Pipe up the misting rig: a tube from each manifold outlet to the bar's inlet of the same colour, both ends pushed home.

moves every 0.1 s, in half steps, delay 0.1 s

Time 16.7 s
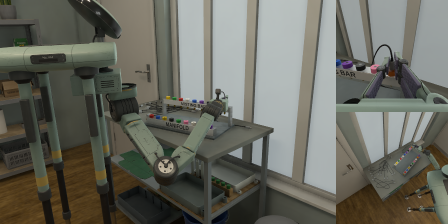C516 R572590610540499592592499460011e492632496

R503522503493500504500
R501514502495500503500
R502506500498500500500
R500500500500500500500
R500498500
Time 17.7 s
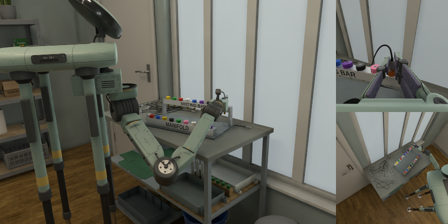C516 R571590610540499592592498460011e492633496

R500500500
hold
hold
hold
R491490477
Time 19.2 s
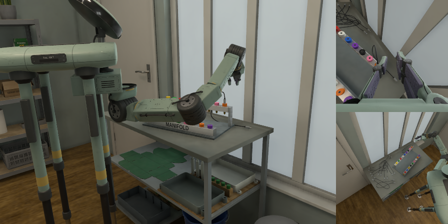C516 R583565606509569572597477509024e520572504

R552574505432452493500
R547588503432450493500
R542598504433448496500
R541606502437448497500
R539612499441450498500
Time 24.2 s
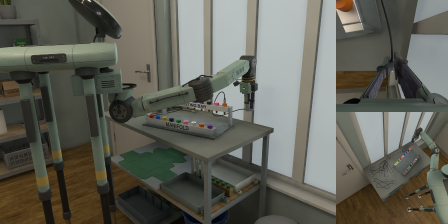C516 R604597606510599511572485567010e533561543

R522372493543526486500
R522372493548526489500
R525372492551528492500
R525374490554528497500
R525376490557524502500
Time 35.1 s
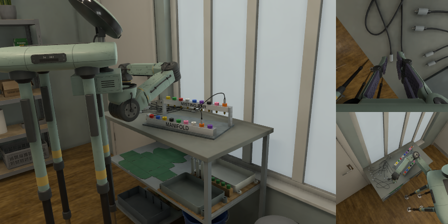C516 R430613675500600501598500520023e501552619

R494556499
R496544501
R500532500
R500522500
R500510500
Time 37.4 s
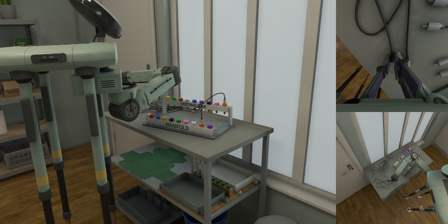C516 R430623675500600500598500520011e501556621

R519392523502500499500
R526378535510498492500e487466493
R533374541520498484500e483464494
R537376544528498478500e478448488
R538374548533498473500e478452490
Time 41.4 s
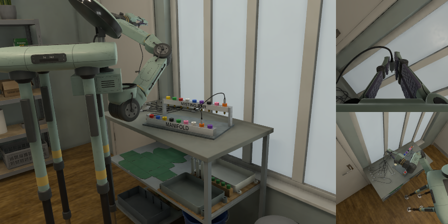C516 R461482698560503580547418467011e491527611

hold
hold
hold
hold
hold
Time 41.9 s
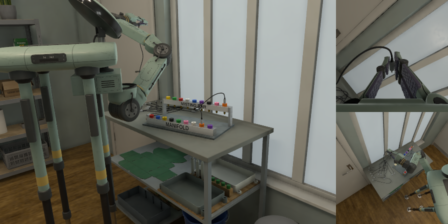C516 R461482698560503580547418467011e491527611

hold
hold
hold
hold
hold
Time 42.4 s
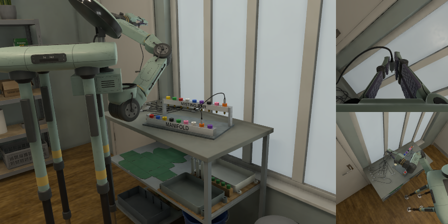C516 R461482698560503580547418467011e491527611

hold
hold
hold
hold
hold
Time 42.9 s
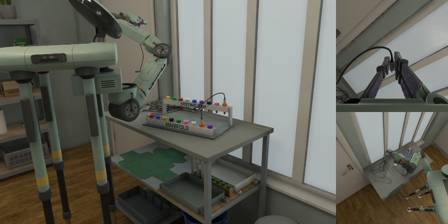C516 R461482698560503580547418467011e491527611

hold
hold
hold
hold
hold
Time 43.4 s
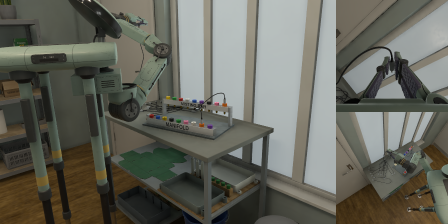C516 R461482698560503580547418467011e491527611

hold
hold
hold
hold
hold
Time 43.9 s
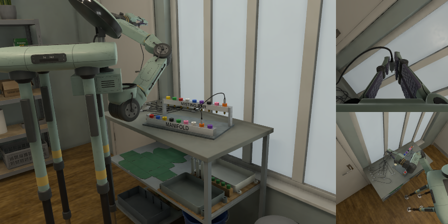C516 R461482698560503580547418467011e491527611

hold
hold
hold
hold
B499501500
R500500498
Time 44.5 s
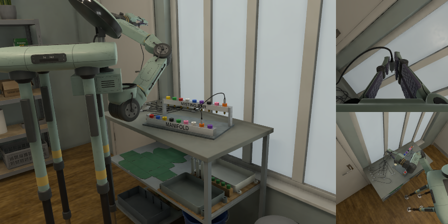C516 R461482698560503580547418467011e491527611

R500500498 B499501500
R503500497 B499502500
R505500495 B498503499
R503500497 B498503499
R503500495 B498503499
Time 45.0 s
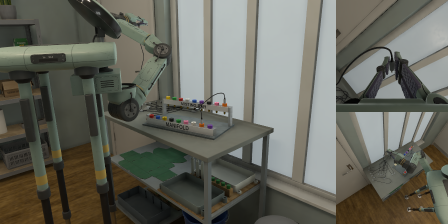C516 R461482698561503580547418467011e491527611

R506498493 B498504499
R508500494500498500500 B497505499
R506500493 B496506499
R506500491 B496506499
R507500489 B496506499
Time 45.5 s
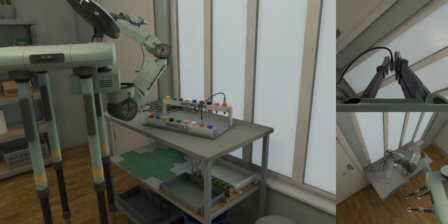C516 R461482698560503580548418467011e491528611

R509500490 B496506499
R509500490 B495507499
R509500490 B495508499
R509500488 B495508498
R511500488 B495508498
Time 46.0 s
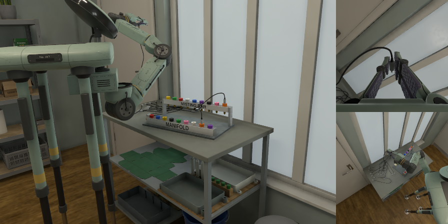C516 R460482698560503580547418467011e491528612

R512500484500498500500 B494509498
R510500486 B494510498
R512500486 B494510498
R514500485 B493510498
R514498483 B493510498
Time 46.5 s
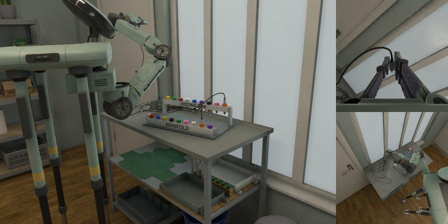C516 R461482698560503580547418467011e491529613

R512500484 B493511498
R514500483e514510495 B493512498
R514500483500498500500 B492512498
R513500482 B492512498
R515500481 B492512498
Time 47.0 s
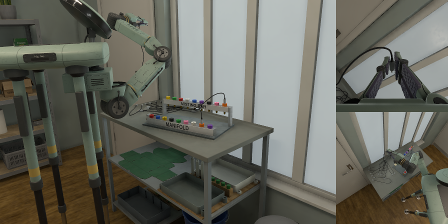C516 R460482698560503580547418467011e490531615

R515500481 B492512498
R517500481 B492513497
R515498479500498502500 B492513497
R517500481 B491513497
R517500480 B491514498
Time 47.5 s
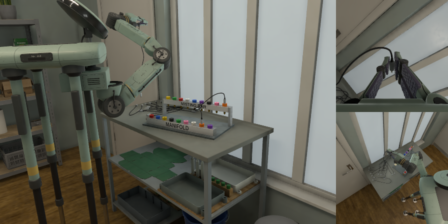C516 R461482698560504580548419468011e490533617

R516500477 B491515498
R517502480 B491514497
R520500478500498500500 B491514497
R518498478 B490514497
R517500480e513512489 B490515497
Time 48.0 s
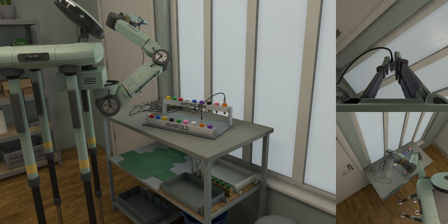C516 R461482698560503580548418468011e489535618

R518502478e513514489 B490515497
R518500478e514512487 B491515497
R520500476500498500500e516512485 B491515497
R518498478 B490515497
R518500478 B490515497
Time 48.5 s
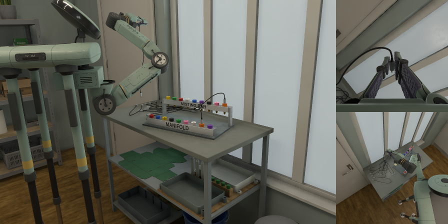C516 R461482698560503580548418468011e486539620

R518500478 B490515497
R518500478 B491515497
R518500478500498500500 B490516498
R518500478 B490515498
R520500478 B490515497
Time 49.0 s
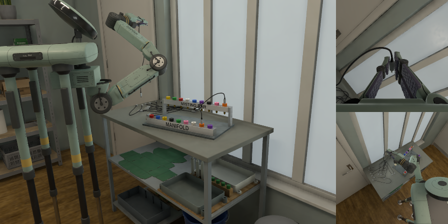C516 R460482698560503580548418468011e485541621

R518498476 B490515497
R518500476500498500500e511516490 B490515497
R517500480 B491515497
R520500478 B491515497
R520500476 B491515497
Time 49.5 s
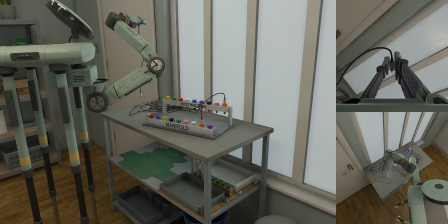C516 R461482698560503580548418467011e481545624

R516500477 B490515497
R515500479 B490514497
R518500478500498500500 B491514497
R517500480 B491514498
R517500480 B491514498
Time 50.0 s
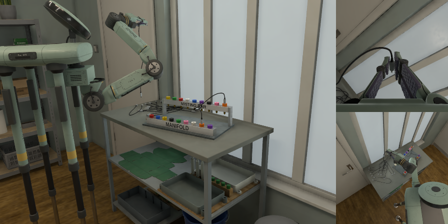C516 R460482698560503580547418467011e479547625

R515500481e506512493 B491513497
R515500479 B492513497
R517500480500498500500 B492513497
R516500483 B492513498
R515500481 B492513498
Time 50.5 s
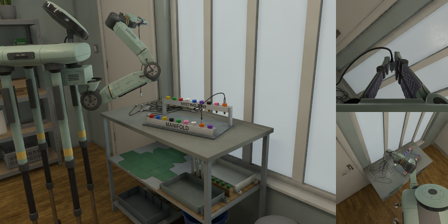C516 R460482698560503580547418467011e476551627

R515500481 B492512498
R514500483 B492512498
R514500483500498500500 B493511498
R512498484 B493511498
R514500485 B493510498
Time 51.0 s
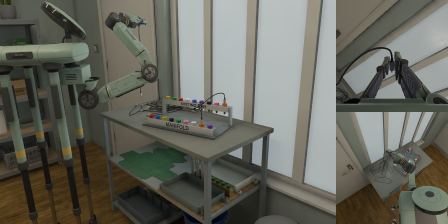C516 R460482699560503580547418468011e472554629

R512500484 B493510498
R510500484e503508497 B494510498
R512500486 B494510498
R511500488 B495509498
R510500486500498500500 B495508498
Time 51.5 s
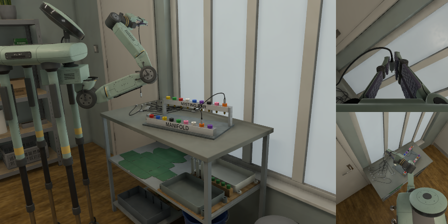C516 R460482699561503580547418467011e470555631

R510500486 B495508498
R511500488 B495508499
R509500490 B495507499
R508500492 B496506499
R507500489 B496506499
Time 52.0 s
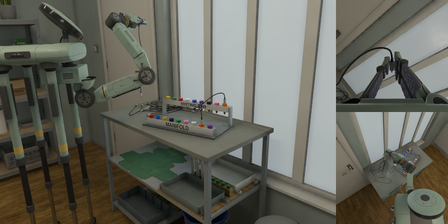C516 R460482699560503580547418467011e468557632

R506500491 B496506499
R506500493 B496505499
R506498493 B497504499
R506500493 B498504499
R505500495 B498504499
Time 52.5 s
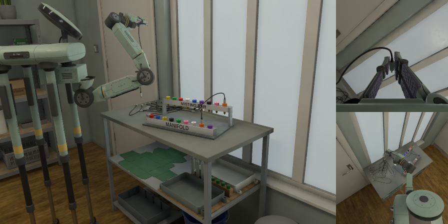C516 R460482699561503580547418467011e466558632

R503500497 B498503499
R501500494 B498502500
R501500494 B499502500
R502500499
hold
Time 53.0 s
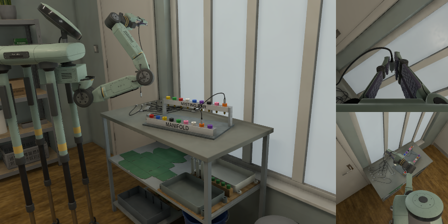C516 R460482699561503579547418467011e465558633

R502500499500498500500
hold
hold
R500500500
hold
